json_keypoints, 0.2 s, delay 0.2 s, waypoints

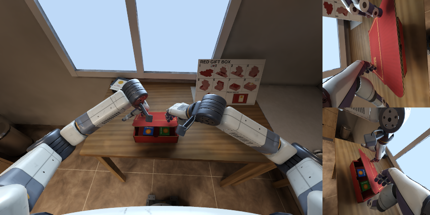R 443 -61 219, 3 1 -100, 75 66 3, 55, tips 15 12 125, 21 81 125, 4 82 125, -12 82 122, -27 84 109. L 523 134 172, -2 59 -81, -64 62 46, 96, tips 15 13 123, 21 -102 125, 4 -106 125, -13 -106 121, -28 -101 104. Base. Head 0 50. Camera 128 -1 708, 64 0 -77, 0 -100 0
{"right": {"points": [439.0, -62.7, 339.4, 415.1, -85.9, 218.2, 471.0, -36.7, 220.7], "thumb": [15.2, 12.0, 124.9], "index": [21.1, 81.4, 125.0], "middle": [4.2, 81.5, 124.9], "ring": [-12.3, 82.3, 121.8], "little": [-27.4, 84.2, 108.9]}, "left": {"points": [525.1, 63.0, 268.4, 486.0, 169.6, 198.5, 559.9, 98.2, 144.6], "thumb": [15.4, 12.8, 122.7], "index": [21.1, -102.4, 124.6], "middle": [3.7, -106.4, 124.9], "ring": [-12.6, -106.5, 121.4], "little": [-27.5, -101.1, 104.0]}, "base": [0.0, 0.0, 0.000], "head": [0.000, 0.872]}

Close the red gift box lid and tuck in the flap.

{"right": {"points": [407.8, -22.3, 307.4, 385.3, -35.8, 184.6, 449.3, 1.0, 191.2], "index": [21.1, 81.2, 125.0], "middle": [4.7, 80.7, 125.0]}, "left": {"points": [533.1, 57.9, 266.5, 493.5, 165.2, 198.0, 566.9, 94.4, 142.9], "thumb": [15.3, 13.4, 123.0], "index": [21.0, -95.0, 126.6], "middle": [3.8, -106.1, 125.2], "ring": [-12.5, -105.7, 121.8], "little": [-28.3, -104.2, 101.9]}, "base": [-0.4, 0.2, -0.001]}
